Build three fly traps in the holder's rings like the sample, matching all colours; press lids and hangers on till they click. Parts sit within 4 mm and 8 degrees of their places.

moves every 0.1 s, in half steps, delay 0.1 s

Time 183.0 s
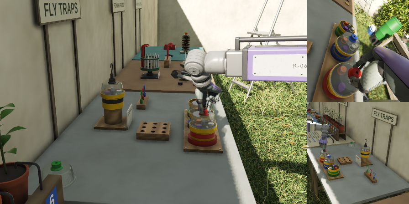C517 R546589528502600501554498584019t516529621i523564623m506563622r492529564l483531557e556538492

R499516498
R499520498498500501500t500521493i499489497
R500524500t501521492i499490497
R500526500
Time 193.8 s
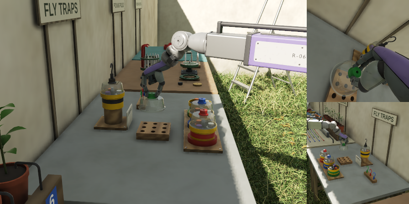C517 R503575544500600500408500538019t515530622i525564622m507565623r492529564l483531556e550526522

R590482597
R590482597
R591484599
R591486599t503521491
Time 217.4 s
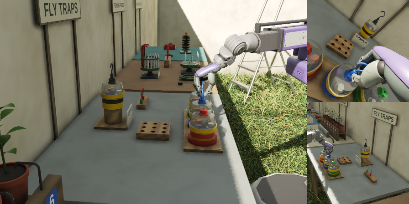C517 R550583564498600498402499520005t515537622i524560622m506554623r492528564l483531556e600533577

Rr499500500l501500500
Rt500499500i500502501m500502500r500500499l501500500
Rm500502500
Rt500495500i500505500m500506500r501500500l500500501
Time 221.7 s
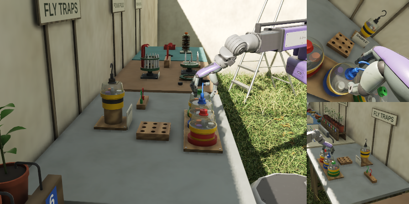C517 R552584563500600500402500520058t515511622i524584623m507585623r491531578l482532570e601533576

R506502498
R508504497
R508506499499500498500i500501500
R508506499
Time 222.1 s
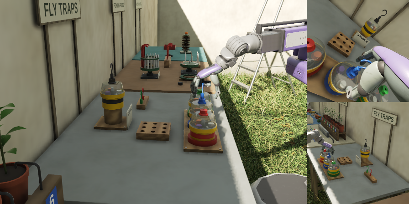C517 R553585563500600500402500520071t515505622i524590623m507591623r491531578l482532570e601534576

R506508500
R504510501
R503512501
R503512501
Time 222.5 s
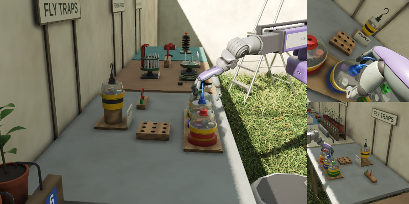C517 R554587562501600500402501520071t515505622i524591623m507591623r491531578l482532570e602536576

R503514501
R503516501
R501516502
R501522502
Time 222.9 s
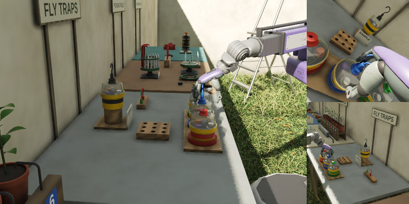C517 R554589562500600500402500520071t515505622i524591623m507591623r491531578l482532570e602538575

R501526502
R501524502499500498500
R501520502
R499506503
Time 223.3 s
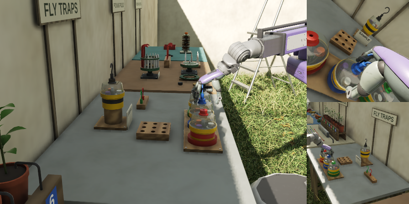C517 R554590562498600500402498520071t515505622i524591623m506591623r491531578l482532570e603539575

R499492503
R499490503
hold
hold
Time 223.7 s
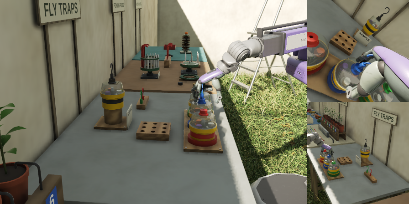C517 R554589562499600500402500520071t515505622i524591623m506591623r491531578l482532570e603537576

hold
R501476502t500501500i500498500m500498500
R501452502t500504500i500495500m500495500
R501422502t500508500i500492500m500492500
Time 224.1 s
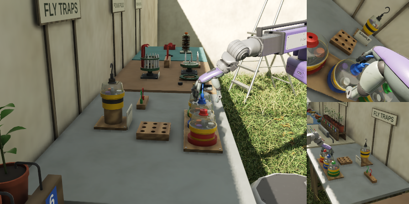C517 R554586562500600500402500520070t515505622i524590623m506590623r491531578l482532570e602533576

R501404502t500510500i500490500m500490500
R501392502t500509500i500489500m500489500
R498398507t500507500i500489500m500488500
R485424524t500505500i500495500m500493500
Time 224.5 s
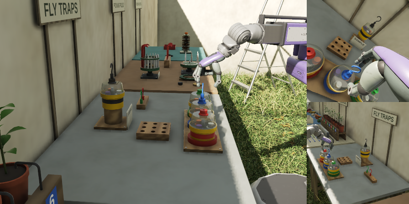C517 R554567562500600500402500520047t515515622i524578623m506578623r491531578l482532570e602517576

R467458545t500505500i500496500m500495500
R446490571t500506500i500496500m500497500
R431508589t500506500m500497500
R424520600t500499500i500499500m500497500
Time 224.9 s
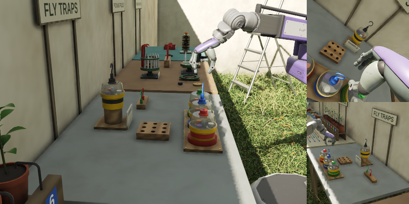C517 R546560573501600500402501520034t515522622i524571623m506571623r491531578l482532570e593513586

R423526602t501504499i499497500m500496499r500499498l500500499
R421532603501502502500t500502500i500499500m500500499r500500499l500500501
R422534600t500505499m500499499l500500501
R424536600t500500501m500502500
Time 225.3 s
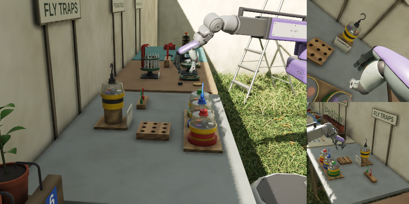C517 R530566593501600499402501520028t515525622i523569623m506568622r491531578l482532570e579519602

R425538602t500501500m500500501
R425540602t501506499i500497500m500498500r500499498l501500499
R426542599500502500500t500501500i500501500m500501500r500500499l500500501
R425542597t500499500i500501500m500501500r499500500
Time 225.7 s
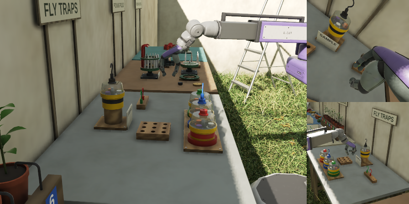C517 R514574613501600499402501520024t515528621i524568623m506568622r491531578l482532570e564526619

R425544597r500500501
R426546599
R429548596501502502500r500500499
R435548588r500500499
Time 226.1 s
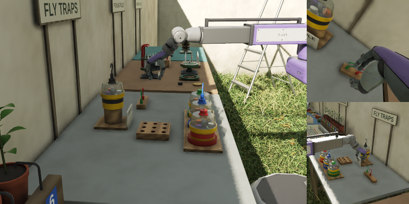C517 R498584633501600499402501521028t515526622i524570623m506569623r491531579l482532571e549534635

R443546574
R461542551
R479532531
R493518515
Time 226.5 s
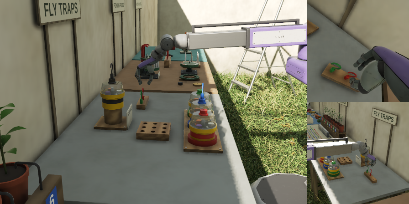C517 R488593646501600499402501522028t515526622i524570623m506569623r491531578l482532571e540542645

hold
hold
hold
hold
R503500501501500502500
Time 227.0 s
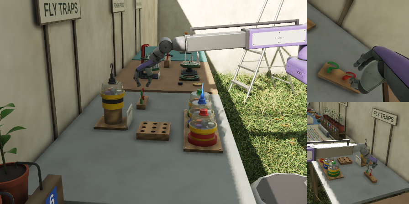C517 R487595647501600500402501522028t515526622i524570623m506569623r491531578l482532571e540543645

R503506501
R503528501
R501548502
R501554502
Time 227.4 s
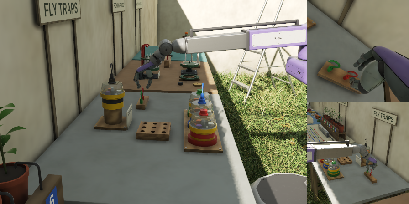C517 R487601647500600500402500522028t515526622i524570623m506569623r491531578l482532571e540548645

R503548501
R503542501
R503536501
R503520501
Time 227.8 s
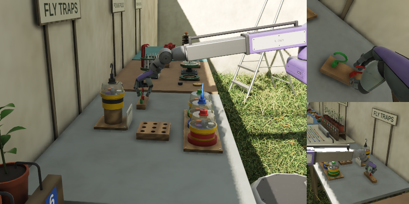C517 R487610647500600500402500522028t515526622i524570623m506569623r491531578l482532571e540556645

hold
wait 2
Rt500503500i500498500m500497500
Rt500504500i500496500m500496500
Rt500504500m500496500
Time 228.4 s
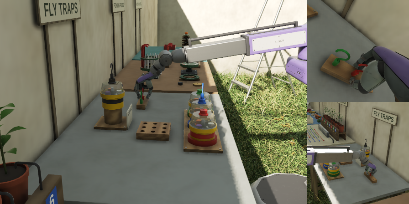C517 R487611647500600500402500522027t515526622i524569623m506569623r491531578l482532571e540557645

Rt500504500i500496500m500496500
Rt500503500i500496500m500496500
Rt500503500i500496500m500496500
Rt500503500i500496499m500496500
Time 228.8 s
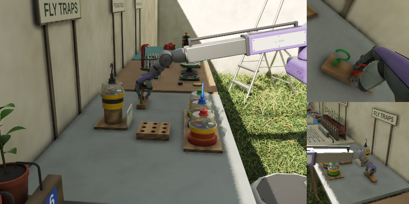C517 R487611647500600500402500522016t515532622i524564623m506563623r491531578l482532571e540556645

Rt500504500i500496499m500496500
Rm500496500
Rt500503500i500499500m500496500
Rt500499500m500501500
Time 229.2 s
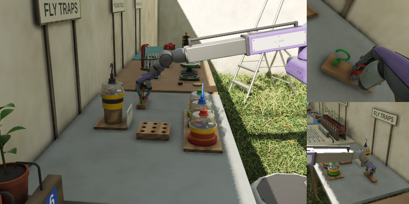C517 R487611647500600500402500522009t515535622i524559622m506559623r491531578l482532571e540556645

Rm500501500
hold
hold
hold
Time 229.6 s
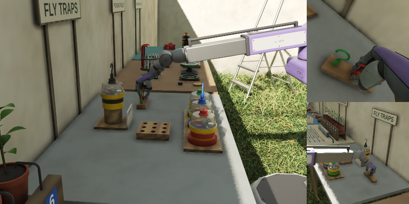C517 R487611647500600500402500522010t515534622i524559622m506559623r491531578l482532571e540557645

hold
hold
hold
Rt500502500i500504501m500499500
Rt500507498i499501500m500496498r500500498l501500499
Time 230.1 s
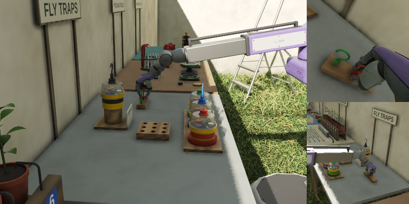C517 R487611647500600500402500522010t515534622i524559622m506559623r491531578l482532571e540556645

Rt500501500i500502500m500498500r500500499l501500500
Ri500497499m500499500
Ri500498500
Ri500499500
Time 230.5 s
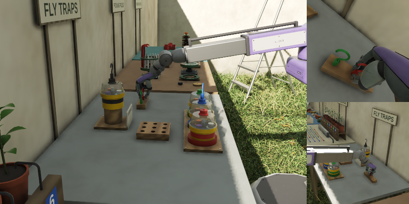C517 R487611647500600500402500522010t516535622i524561622m507559623r491531578l482532570e540556645

hold
Ri500498500
Ri500496499
Ri500495499
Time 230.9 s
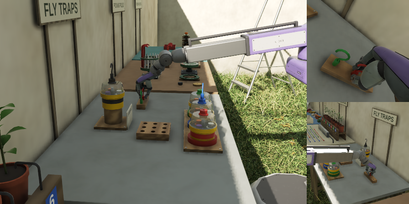C517 R487611647500600500402500522009t515535622i524560622m507559623r491531578l482532570e540556645

Rt500502499i500499500m500498499
Rt500508497i499499499m500496498r500499498l500500499
Rt501513495i499496499m499494497r500499496l501499497
Rt501512496l502499496
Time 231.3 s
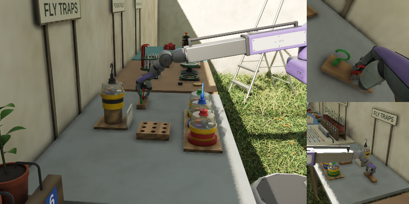C517 R487611647500600500402500522007t515536621i524558622m507558623r491531577l482532570e540557645

R501488502t501508497i499496499m499495498r500499496l502500496
R501468502t500507498r500499496l502500496
R504440494r500499496l501499496
R511414482r500499496l501499496
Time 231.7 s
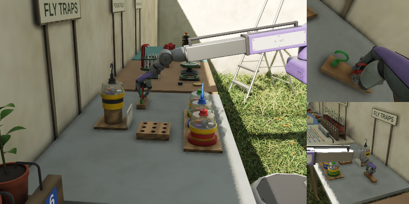C517 R487609647500600500402500522006t516537621i523558622m506557622r492530574l483531565e540554645

R522402461r500499496l501499496
R535404435r500499496
R544416413t501509497r500499496l500500498
R551428400t501510496i499495499r500499496
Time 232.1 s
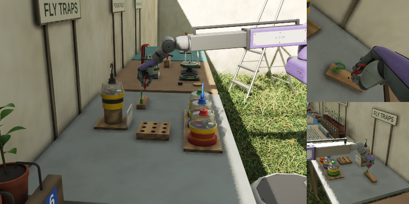C517 R492589637500600500402500522006t515536621i523558622m506557622r492529569l484530560e547536634

R555442395500502500500t501511496m500494498r500500496l500501499
R556452392t501512496i499494499l500501499
R559460387r500500497
R559466387m500494497r500500497l501501499
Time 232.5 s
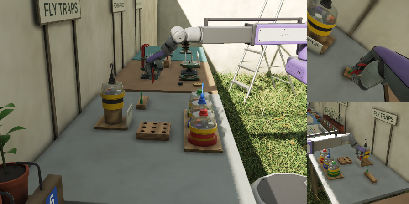C517 R503578615499600500403499523005t515537621i523558622m506557623r492528566l483530557e557527615

R560470384
R560476384
R560480384
R562482384
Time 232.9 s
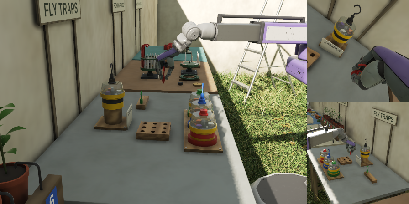C517 R514573592499600501403499523005t515537621i523557622m506557623r492528564l483531556e568523595

R562484384
R561488382
R561492382499502498500
R560494384
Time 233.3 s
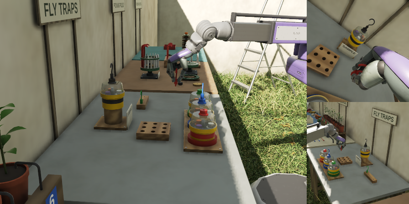C517 R526570568499600501403499523005t515537621i523557622m506557623r492528564l483531556e578521574

R559496383
R560500384
R557504390
R552508400
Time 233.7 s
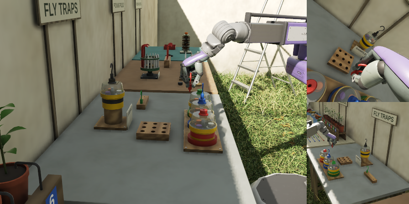C517 R538570544500600501403500524005t515537621i523557622m506557623r492528564l483531556e587521554

R542514420
R530518445
R516516471
R507508489t500510496i499496499m500495498l500500501
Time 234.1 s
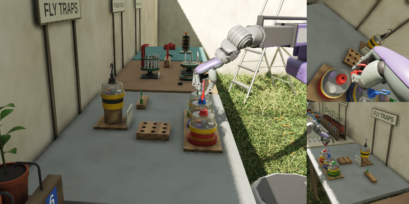C517 R546573529500600501403500524005t515537621i523557622m506557623r492528564l483531556e592524543

Rt500507497i499497499m500496498
hold
Rt500508497
R501500504i500497499
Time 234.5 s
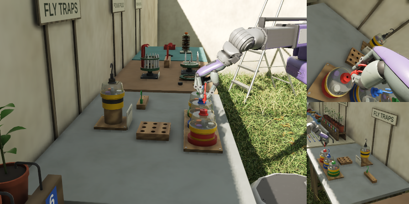C517 R546574528500600500403500524006t515536621i523558622m506557623r492528564l483531556e592525542

R501514504497500499500
R500530506
R500534506497502499500
R501528504
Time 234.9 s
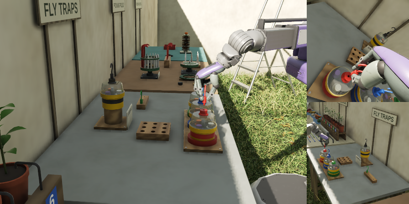C517 R546579528501600499403501524006t515536621i524557622m506557623r492528564l483531556e592529543

R501522502
R501516502
R501508502
hold
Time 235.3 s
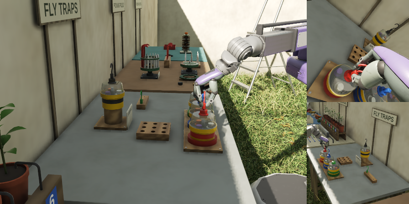C517 R546583528501600499403501525006t515536621i524557622m506557623r492528564l483531556e592532543

hold
Rt500506498m500497499
Rt500502500i500499500m500499500
Rt500499500i500501500m500501500r500500501
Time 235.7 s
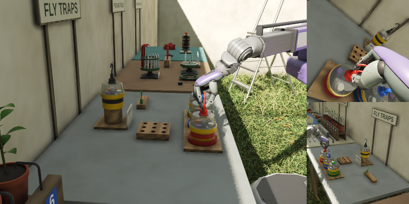C517 R546583528501600499403501525006t515536621i524557622m506558623r492528564l483531556e592532543

Rr500500501
Ri500501500r500500499
Rt500499500i500501501m500501500r500500499
Rt500497500i500503501m500503500
Rt500492500i500509501m500509500r500500503l500500503
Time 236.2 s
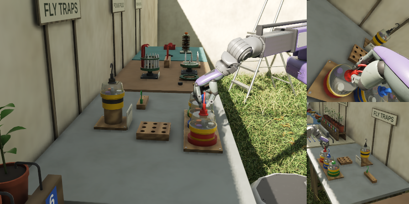C517 R546583528501600499403501525010t515534622i524559622m506559623r492528565l483531557e592532543

Rt500491500i500510501m500510500l500500504
Rt500494500i500508500r499502507l500500509
Rr499501506l500500505
Rl500501508
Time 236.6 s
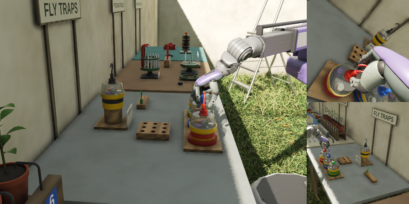C517 R546583528501600499403501525028t515526622i524569623m506569623r492529570l483531563e592532543

Rr500501503l500501506
Rr500501503l500501506
Rr500501503l500501502
Rl500501502
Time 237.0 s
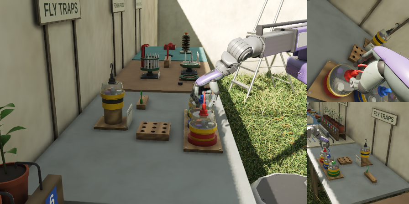C517 R546583528501600499403501525029t515526622i524570623m506570623r492530576l482532569e592532543

Rr500501501l500501502
hold
R503498501t500496500i500504500m500504500
R504500501t500492500i500507500m500508500
Rt500489500i500510500m500511500
R506500500t500488500i500511500m500511500
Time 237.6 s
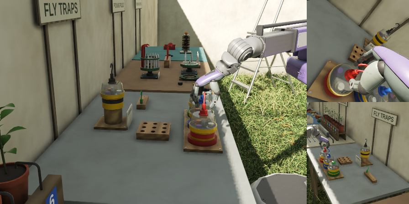C517 R547584528501600499403501525042t515519622i524576623m506577623r492532578l482532570e592532543

R506500500t500488500i500511500m500511500
R509502501t500489501i500511500m500511500
R509502501503500501500t500492500
R508502499m500504500
